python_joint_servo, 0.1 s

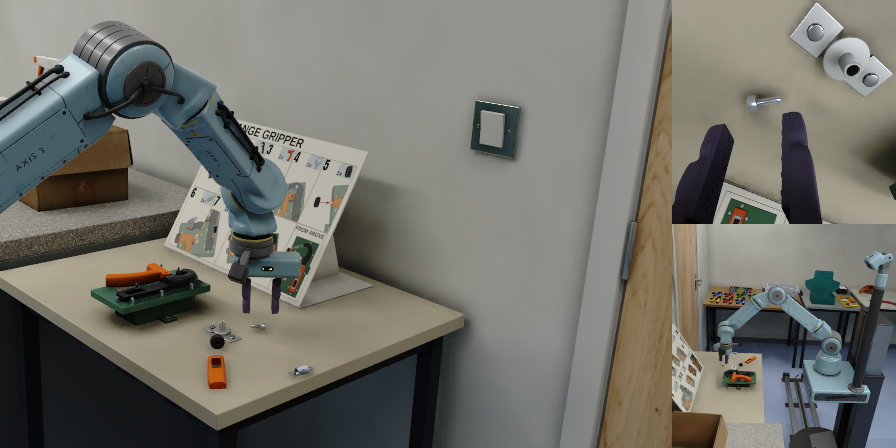R joints 12 49 18 87 -34 55 -51, 642 -10 43, 0 0 -100, -77 64 0, 34. Torso joints 540. Base. Camera -157 -942 544, 70 66 -28, 70 -71 6
arm.servo_j([0.212, 0.855, 0.323, 1.522, -0.595, 0.961, -0.885])
arm.gripper.move(0.034)
torso.move(0.540)
base.move(0.000, 0.000, 0.000)

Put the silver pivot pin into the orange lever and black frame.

arm.servo_j([0.219, 0.867, 0.325, 1.534, -0.588, 0.921, -0.874])
